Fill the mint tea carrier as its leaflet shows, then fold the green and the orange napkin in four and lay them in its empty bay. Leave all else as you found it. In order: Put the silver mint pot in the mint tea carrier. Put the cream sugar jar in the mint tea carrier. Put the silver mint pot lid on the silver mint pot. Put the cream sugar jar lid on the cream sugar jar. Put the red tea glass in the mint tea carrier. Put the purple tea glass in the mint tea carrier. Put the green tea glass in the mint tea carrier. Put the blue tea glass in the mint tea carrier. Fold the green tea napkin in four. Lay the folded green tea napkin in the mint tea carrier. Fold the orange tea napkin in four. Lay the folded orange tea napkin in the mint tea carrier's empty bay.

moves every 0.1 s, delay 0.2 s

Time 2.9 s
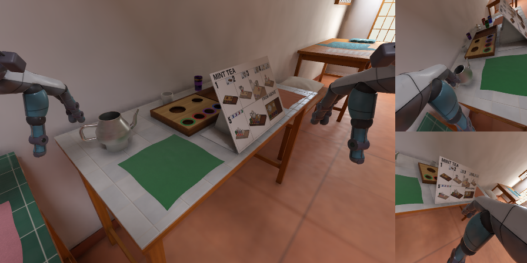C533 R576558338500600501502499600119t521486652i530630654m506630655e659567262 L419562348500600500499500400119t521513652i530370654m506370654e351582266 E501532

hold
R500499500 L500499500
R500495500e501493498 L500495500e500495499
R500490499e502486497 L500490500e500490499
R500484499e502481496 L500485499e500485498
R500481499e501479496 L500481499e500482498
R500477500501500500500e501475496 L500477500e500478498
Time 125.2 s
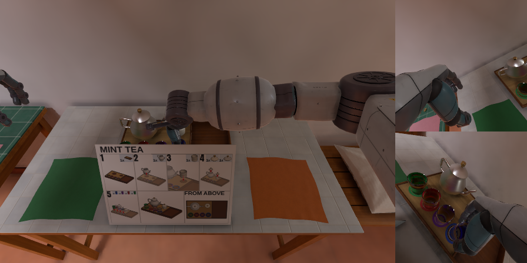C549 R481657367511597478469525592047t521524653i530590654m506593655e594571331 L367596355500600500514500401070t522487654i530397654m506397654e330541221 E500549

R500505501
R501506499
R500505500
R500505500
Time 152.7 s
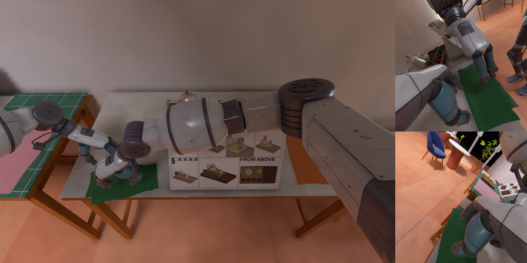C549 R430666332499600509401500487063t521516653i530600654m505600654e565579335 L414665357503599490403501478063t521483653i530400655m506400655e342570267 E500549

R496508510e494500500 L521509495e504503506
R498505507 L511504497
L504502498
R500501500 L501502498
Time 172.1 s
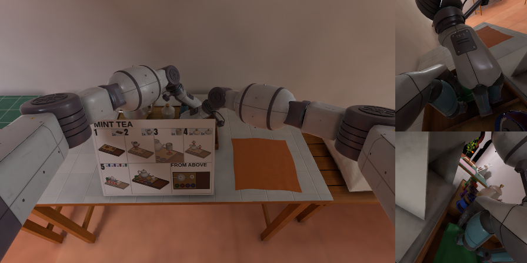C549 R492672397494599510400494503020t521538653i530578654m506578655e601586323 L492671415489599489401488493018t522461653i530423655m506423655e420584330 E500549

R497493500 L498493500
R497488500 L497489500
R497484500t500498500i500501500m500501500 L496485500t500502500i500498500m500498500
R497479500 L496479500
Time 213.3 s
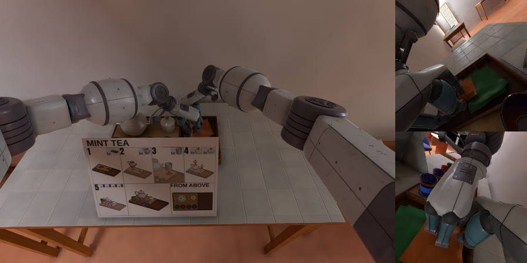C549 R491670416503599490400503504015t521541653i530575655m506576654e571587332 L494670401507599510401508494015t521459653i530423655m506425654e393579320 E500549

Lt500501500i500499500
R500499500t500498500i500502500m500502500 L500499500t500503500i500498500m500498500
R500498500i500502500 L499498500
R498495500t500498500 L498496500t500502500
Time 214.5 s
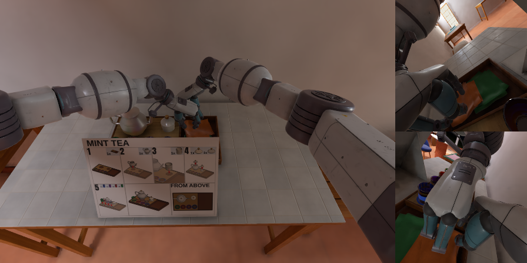C549 R489658416503599490400504504025t521535653i530580655m506581655e575582333 L492658401507599511401508493025t521464653i530419654m506419654e388572320 E500549

hold
hold
hold
R512501496502500500500 L495489498500498500500
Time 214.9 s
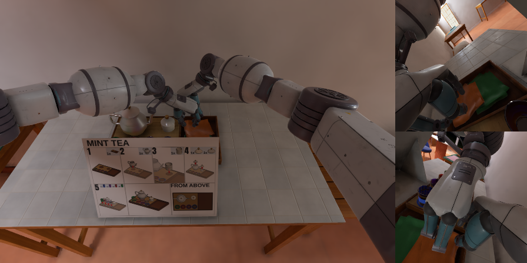C549 R489657416503599490400504504025t521535653i530581655m506581655e575582333 L492657401507599510401508494025t521464653i530419654m506419654e388571320 E500549

R526501494504500499500t500499500i500501500m500501500e534498493 L488476496500496500500
R540501491506499499500t500495500i500505500m500505500e547496489 L483466493500495500500
R545500489507499499500t500492500i500508500m500508500 L482465489499494500500
R548503488507499499500t500490500i500510500m500510500 L482468489498490500500
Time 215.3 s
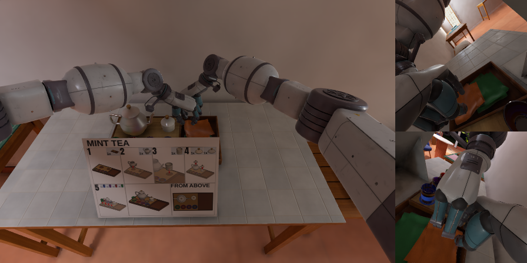C549 R496657414504600494400504504026t521535653i530581655m506581655e587581330 L489651400507599511401508490025t521464653i530419654m506419654e382565317 E500549

R547503489506498499500t500491500i500508500m500508500 L484472489498485500500t501502500i500499500m500499500e476471487
R543506490506498498500i500505500 L484475488497483500500t501506500i500495500m500495500e477468486
R537509491506499498500 L484474487497482500500t500509500i500492500m500492500e478468485
R527515491505500499500 L484474486498482500500t500510500i500490500m500490500e479471484
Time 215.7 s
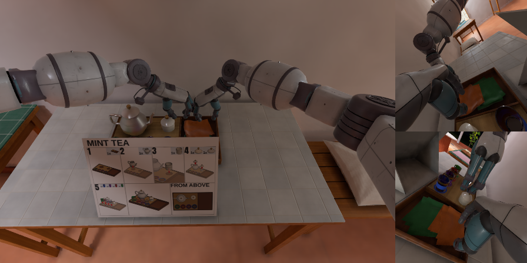C549 R516658410506600504400506502048t521524653i530592655m506592655e607581323 L481637395505599510404507472026t521465653i530419654m506418654e372554312 E500549

R520519492504500499500 L484475485498482500500t500511500i500489500m500489500e480474483
R513519493503499499500 L484474485497482500500t500511500i500489500m500489500e482477482
R509515496503499499500 L484474486497482500500t500512500i500489500m500489500e483480482
R504510498 L484475486498482500500t500512500i500489500m500489500
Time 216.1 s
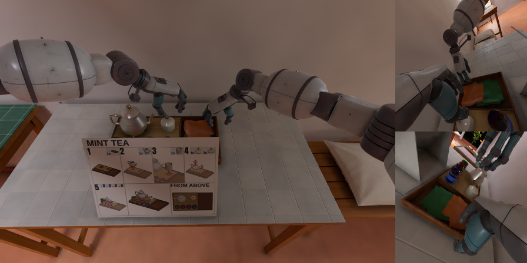C549 R527665407508599512400508502051t521522653i530593655m506593655e615583317 L474626389503600508415506448051t521477653i530406654m506406654e363542304 E500549

R502507498500500499500 L484477484497482500500t500509500i500491500m500491500
L484474485498482500500
L484473485498482500500
L485475485497482501500t500501500
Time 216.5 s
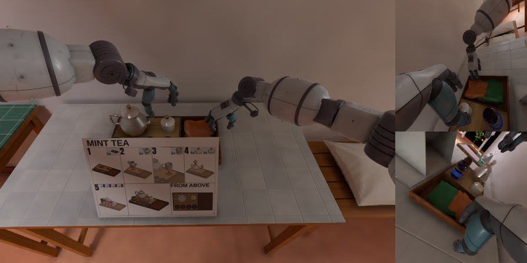C549 R529669406509599514400509502051t521522653i530593655m506593655e616584316 L467616383502600505432505427077t521491653i530393655m506393654e356537296 E500549

L485475485497482501500e491488487
L485475486497482501500e492487487
L486477487498483501500e492490488
L489481490498486501500e495492492
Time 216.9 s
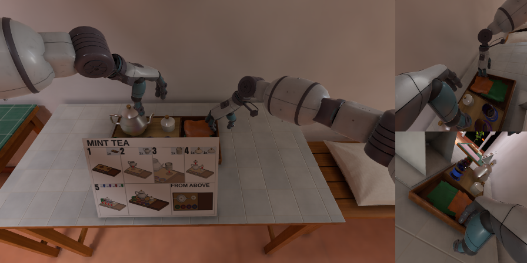C549 R529669406509599514400509502051t521522653i530593655m506593655e616584316 L460605376501600503454502411080t521492653i530392655m506392654e351533289 E500549

L492489492498491501500e498495496
L496493496499496501500
hold
L500501500499500500500
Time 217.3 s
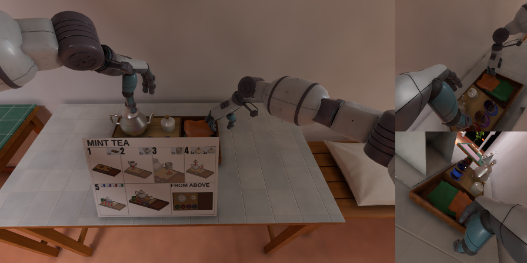C549 R529669406509599514400509502051t521522653i530593655m506593655e616584316 L456598372500600501470501404080t521492653i530392655m506392654e350531286 E500549

hold
hold
hold
R499501499
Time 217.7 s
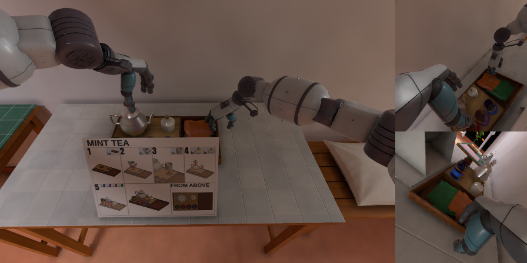C549 R529669406509599514400509502051t521522653i530593655m506593655e616584316 L456598372500600500471500404080t521492653i530392655m506392654e350531286 E500549

R497505497
R495509496
R496509497
R498506499
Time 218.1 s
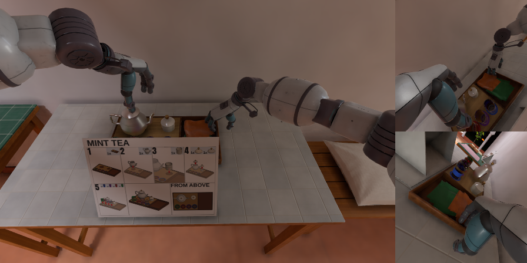C549 R528671405509599514400509502051t521522653i530593655m506593655e615585316 L456598372500600500471500404080t521492653i530392655m506392654e350531287 E500549

R500503500
R500502500
hold
R500501500
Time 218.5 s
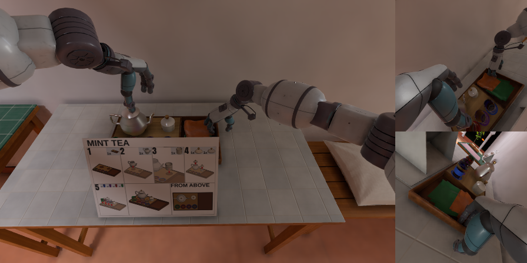C549 R527673405509599514400509502051t521522653i530593655m506593655e615586316 L456598372500600500471500404080t521492653i530392655m506392654e350531287 E500549

R500502500
hold
R500502498
R500502496
R499502494i500501500
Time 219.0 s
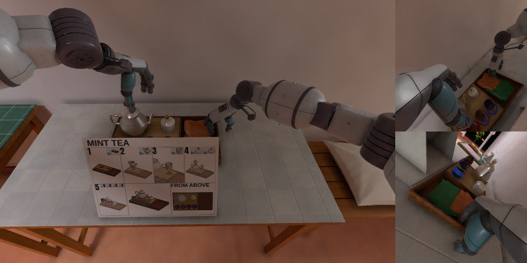C549 R527673405509599514400509502051t521522653i530593655m506593655e615587316 L456598372500600500471500404080t521492653i530392655m506392654e350531287 E500549

R499503492
R499503491
R499503491
R499503491i501502501
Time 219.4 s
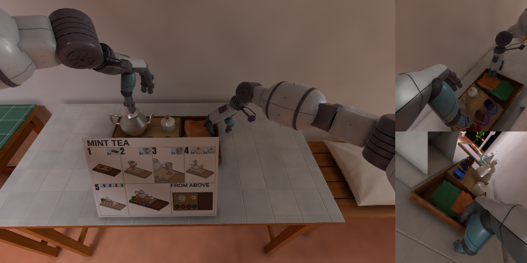C549 R527673403509599514400508502050t521522653i529592654m506593655e617587315 L456598372500600500471500404080t521492653i530392655m506392654e350531287 E500549

R499503490i501503501
R499503491
R499504492
hold
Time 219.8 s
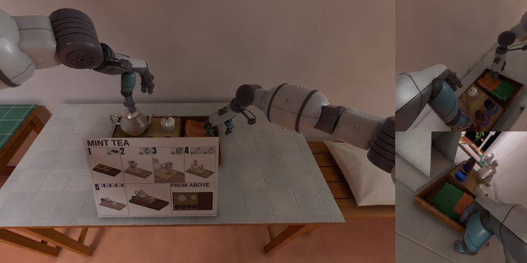C549 R526673399508599514400508502051t521522653i529593655m506593655e619587313 L456598372500600500471500404080t521492653i530392655m506392654e350531287 E500549

Ri502503500
hold
Ri502504500
R500503498
hold
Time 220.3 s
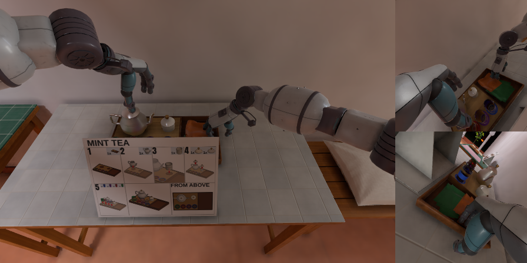C549 R526673398508599514400508502051t521522653i530593654m506593655e619587313 L456598372500600500471500404080t521492653i530392655m506392654e350531287 E500549

R500497499
R500486499
R501473500i500501501
R502463500i499498500
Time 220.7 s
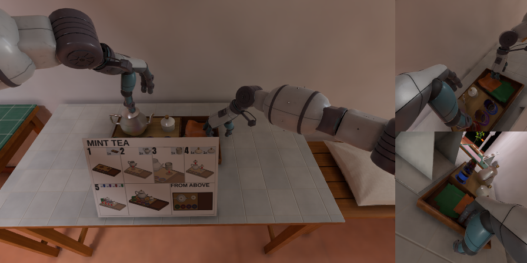C549 R526671397509599513400508502052t521522653i531596655m506593655e620586313 L456598372500600500471500404080t521492653i530392655m506392654e350531286 E500549

R503463496500503500500t501497500i499501500m500504500e513481499
R505465494499509501500t501493500i499505500m500508500e518480495
R508469492499514502500t500490500i499509500m500510500e522482490
R509469490499517503500t500489500i500510500m500511500
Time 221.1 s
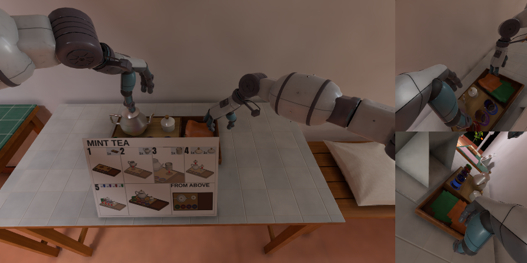C549 R528656396509599513401508507058t521519653i530597655m506597655e626578312 L456598372500600500471500404080t521492653i530392655m506392654e350531286 E500549

R511470488499518503500t500492500i500508500
R511470487499518503500
R511470486499518502500
R511469487499518502500
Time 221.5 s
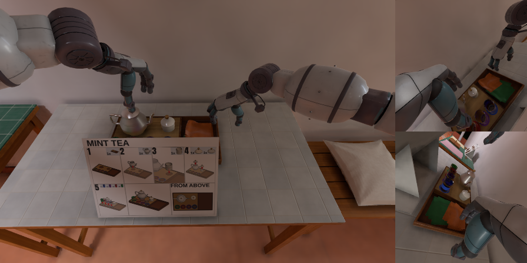C549 R532643391508599510406505533079t521509653i530608655m505608655e636572305 L456597372500600500471500404080t521492653i530392655m506392654e350531286 E500549

R512469487498518503500e519484485
R512471487498518503500e518484485
R511471487499518502500
R511469487499518502500
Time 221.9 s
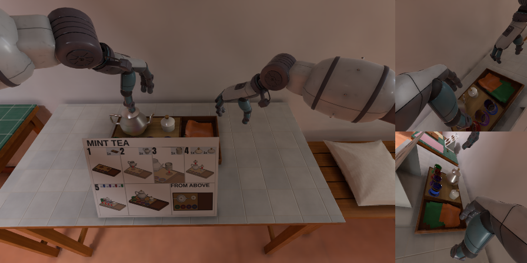C549 R537629385507600506418502557080t521508653i530608655m506608655e645565298 L456598372500600500471500404080t521492653i530392655m506392654e350531286 E500549

R512470486499519502500
R512470486499519502500
R511470487499518502500
R511469487499518502500
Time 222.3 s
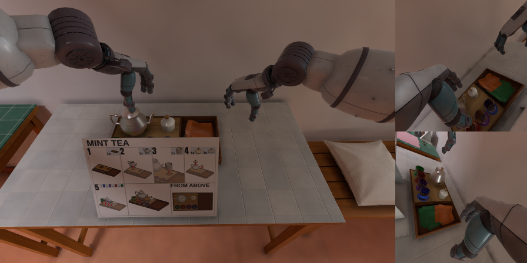C549 R542617378505600503436500577080t521508653i530608655m506608655e651561292 L456597372500600500471500404080t521492653i530392655m506392654e350531286 E500549

R511470487498518502500
R511471487498518502500e508486491
R509475489499515502500
R507481492500511501500
